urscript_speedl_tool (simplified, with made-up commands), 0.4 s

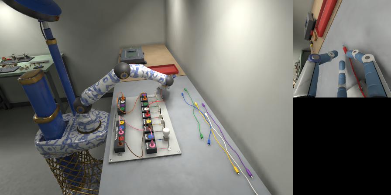R 77 653 1245, -11 56 82, 7 83 -55, 25, tips 0 -21 147, 17 11 146, -18 10 146. Base. Camera 702, -4 52 85, 100 7 0

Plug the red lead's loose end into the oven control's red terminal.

speedl(in_tool([-0.001, -0.012, 0.074, 0.02, -0.02, -0.01]), a=5)
rq_move(209)
set_thumb([0.000, 0.000, 0.000])
set_index([0.000, 0.000, 0.000])
set_middle([0.000, 0.000, 0.000])
set_base([0.000, 0.000, 0.000])
